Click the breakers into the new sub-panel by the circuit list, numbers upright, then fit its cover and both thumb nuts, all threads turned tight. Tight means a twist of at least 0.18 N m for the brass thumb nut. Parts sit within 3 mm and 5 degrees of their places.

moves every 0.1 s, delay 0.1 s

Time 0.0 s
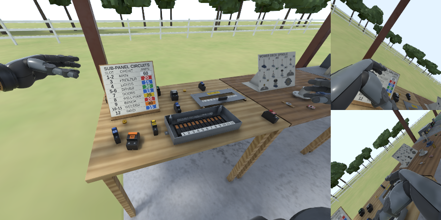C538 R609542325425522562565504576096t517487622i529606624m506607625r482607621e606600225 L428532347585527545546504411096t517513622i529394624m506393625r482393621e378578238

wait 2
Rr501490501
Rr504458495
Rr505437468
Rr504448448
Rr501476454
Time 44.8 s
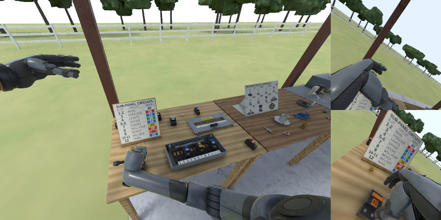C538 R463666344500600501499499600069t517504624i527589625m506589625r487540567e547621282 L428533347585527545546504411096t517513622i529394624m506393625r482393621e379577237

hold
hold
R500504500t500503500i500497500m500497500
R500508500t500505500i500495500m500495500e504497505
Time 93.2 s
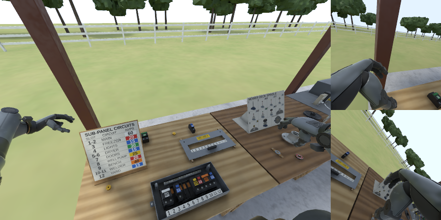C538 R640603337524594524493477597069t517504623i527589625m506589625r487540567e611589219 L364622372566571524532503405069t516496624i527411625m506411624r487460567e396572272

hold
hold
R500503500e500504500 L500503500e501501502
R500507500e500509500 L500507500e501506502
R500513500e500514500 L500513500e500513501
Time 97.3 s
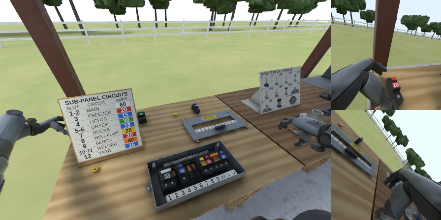C538 R640603337524594524493477597069t517504623i527589625m506589625r487540567e611589219 L367627372567570523532500405096t516510623i529397625m506396624r487460567e397575271

L509510503e501512496
L510510503e500512496
L509508503500500500500e501509497
Le501505499
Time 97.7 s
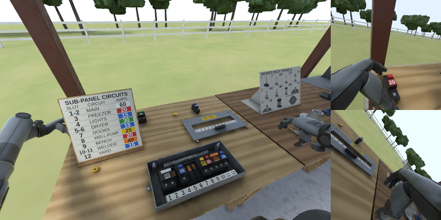C538 R640603337524594524493477597069t517504623i527589625m506589625r487540567e611589219 L371631373567570522531500405096t516510623i529397625m506396624r487460567e397579269

L501501500
hold
hold
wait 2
L499500500
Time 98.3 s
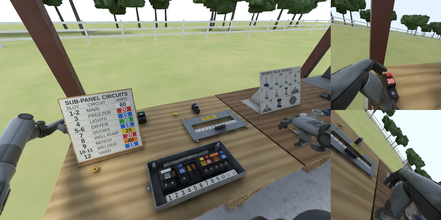C538 R640603337524594524493477597069t517504623i527589625m506589625r487540567e611589219 L371631373567570522531500405096t516510623i529397625m506396624r487460567e397580269

hold
hold
L502502500t500496501i500501500m500501500
L504504501t500492501i500504500m500505500
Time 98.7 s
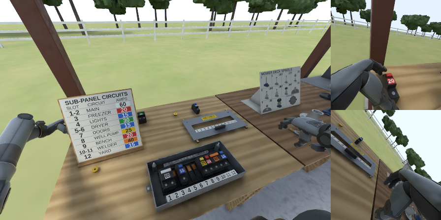C538 R640603337524594524493477597069t517504623i527589625m506589625r487540567e611589219 L371631373567570523531500405096t516510623i529397625m506396624r487460567e397579270

L504505501i500504500
L503503501t500495500i500501499m500505500
Lt500496500i500497498m500505500
Lt500496500i501492498m500505500
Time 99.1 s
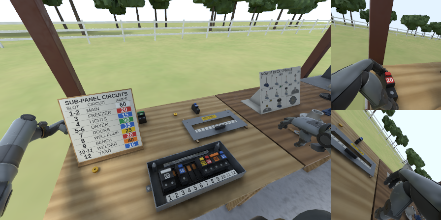C538 R640603337524594524493477597069t517504623i527589625m506589625r487540567e611589219 L373632374567570523531500405081t517501624i528405627m506402624r487460567e398581269

Lt500496500i501492498m500505500
Lt500496500m500505500
Lt500496500m500505500
L500499500t500501500m500501500
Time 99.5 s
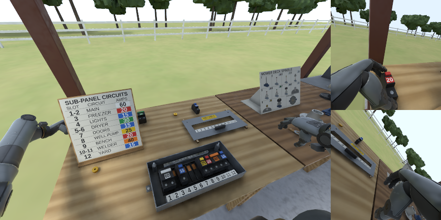C538 R640603337524594524493477597069t517504623i527589625m506589625r487540567e611589219 L373633374567570522531500405079t517498624i529398625m506407624r487460567e398581269

Lt501488501i500506502m500506500r500500499
Lt501475499i499512503m500512499r500500497
L500499500t502465496i499517503m500517498
L500498500t501469496i499513502m500518498r500500497
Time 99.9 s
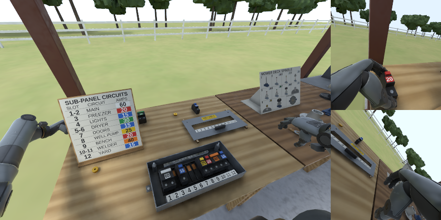C538 R640603337524594524493477597069t517504623i527589625m506589625r487540567e611589219 L373632374567570522531500405072t517494624i528404627m506407624r487460565e398581269

Lt502469495i499512501m500521497r500500497
L500498500r500500497
L500493500r500500497
L500489500r500500497
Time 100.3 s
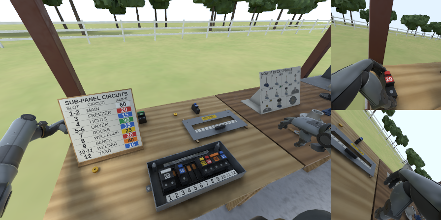C538 R640603337524594524493477597069t517504623i527589625m506589625r487540567e611589219 L373631374567570522531500405070t516493624i528406627m506407624r487460561e397581268

L500491499
Li500510501r500499498
hold
hold
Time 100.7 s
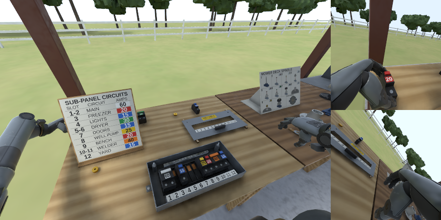C538 R640603337524594524493477597069t517504623i527589625m506589625r487540567e611589219 L373629374567570522531500405070t516493624i528406627m506407624r487459558e396582267

Li500510501r500499499
L500499500
R500498499 L500497500
R500492500e500492499 L500492500e499491501
R500484500e500484500 L499484500e500482501
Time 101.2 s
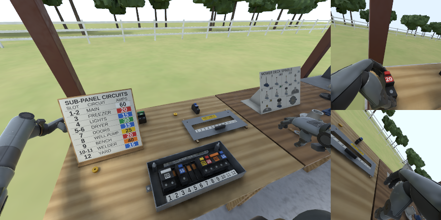C538 R640602337524594524493477597069t517504623i527589625m506589625r487540567e611589219 L373629374568570522531500405070t516493624i528406626m506407624r487458557e396582266

R500477500e500479500 L500476500e499479499
R500473499e501477500 L501473499e498480497
R500474499e501477500 L500474499e498479498
R500478500e500479500 L500478499e500479500
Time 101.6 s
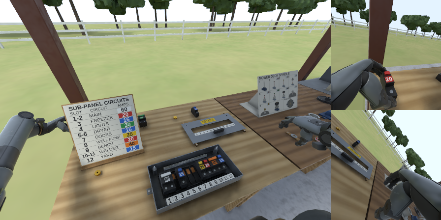C538 R639601337524594524493477597069t517504623i527589625m506589625r487540567e612590219 L373627374567570523531500405070t516493624i528406626m506407624r487458557e396583266

R500480500e500479500 L500480500e500478501
R501480500e500479499 L500480500e500478501
R501482500e499480499 L500482500e501478502
R500488500e498484499 L500488499e502481503
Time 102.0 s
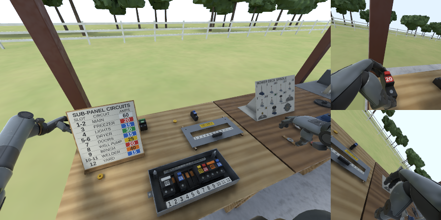C538 R640601337524594524493477597069t517504623i527589625m506589625r487540567e612590219 L373628374567570522531500405070t516493624i528406626m506407624r487458557e396583266

Le502491502
hold
hold
hold
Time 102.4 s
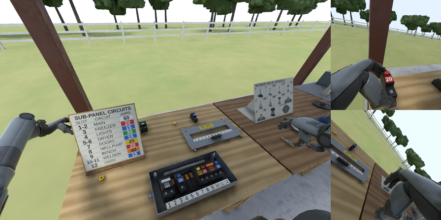C538 R640603337524594524493477597069t517504623i527589625m506589625r487540567e611589219 L373629374567570522531500405070t516493624i528406626m506407624r487458557e396582267

hold
L500498491500501500500
L501499480500502500500
L501501466500503500500
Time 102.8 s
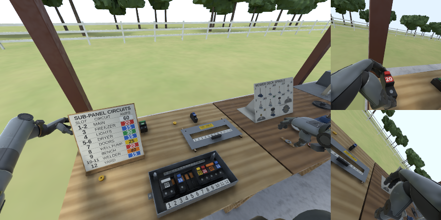C538 R639603337524594524493477597069t517504623i527589625m506589625r487540567e611589219 L373629370568571521530500405070t516493624i528406626m506407624r487458557e394586261

L501500456500504500500
L502499449500504500500
L503499447500505500500e486513446
L503500447500505499500
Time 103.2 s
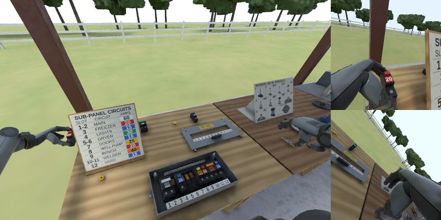C538 R640603337524594524493477597069t517504623i527589625m506589625r487540567e611589219 L374629349568571518525500403070t516493624i528406626m506407624r487458557e387595238

L503500447500505499500
L503500447500506499500
L505500448500506499500
L514500451500506500500
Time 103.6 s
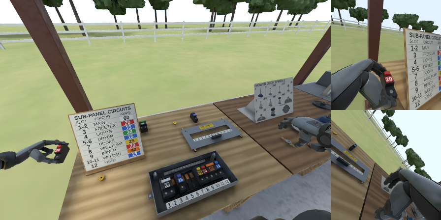C538 R640603337524594524493477597069t517504623i527589625m506589625r487540567e611589219 L375629326570571513518500402070t516493624i528406626m506407624r487458557e386597217

L524500456500506500500
L536500466499507499500
L545500478499507499500e507500472
L550500489500506499500e506501480
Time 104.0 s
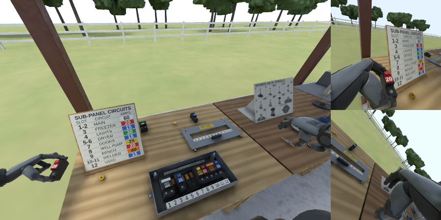C537 R640602337524594524493477597069t517504623i527589625m506589625r487540567e611589219 L387629312570571507510500401070t516493624i528406626m506407624r487458557e388598204

L553501495500505499500
L553501498500505500500
L553500499500505500500
L553500499500505499500
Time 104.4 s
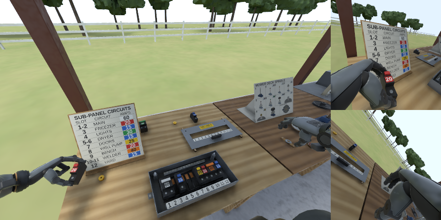C538 R640602337524594524493477597069t517504623i527589625m506589625r487540567e611589219 L412629309570571501501500400070t516493624i528406626m506407624r487458557e391599196

L553500499500505499500
L553500499500505500500
L552500499500504500500
L552500499500504500500
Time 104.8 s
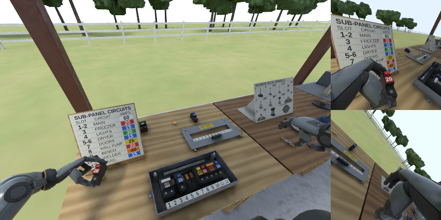C538 R640602337524594524493477597069t517504623i527589625m506589625r487540567e611589219 L435630308570571496494499400070t516493624i528406626m506407624r487458557e393601197

L552501499500505500500
L548504499501504500500i500509501r500499499
L540509499500503500500
L527519499500502499500
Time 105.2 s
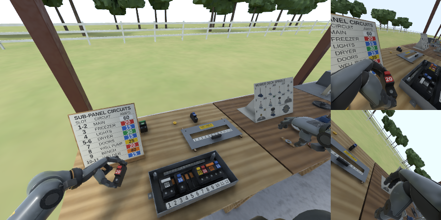C538 R640602337524594524493477597069t517504623i527589625m506589625r487540567e611589219 L454631308570571492489500401070t516493624i528406626m506407624r486457557e394605200

L515527500
L505527499500501500500
L501522500
L500513500
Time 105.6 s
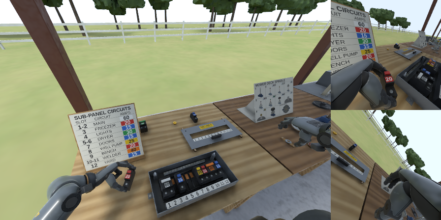C538 R640602337524594524493477597069t517504623i527589625m506589625r487540567e611589219 L460643307570571490487500401070t516493624i528406626m506407624r486457556e399609201

hold
hold
hold
hold
L499509500501499500500
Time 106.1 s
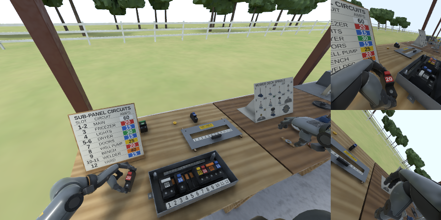C538 R640602337524594524493477597069t517504623i527589625m506589625r487540567e611589219 L460644307570571490487500401070t516493624i528406626m506407624r486457556e399609201

L498518499502499501500
L499521499
L500519499501500500500
L499515500501500500500
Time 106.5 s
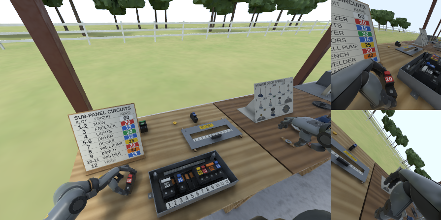C538 R640602337524594524493477597069t517504623i527589625m506589625r487540567e611589219 L460652307570571492487502401070t516493624i528406626m506407624r486457556e401611200

L499510500
L500505500
hold
hold
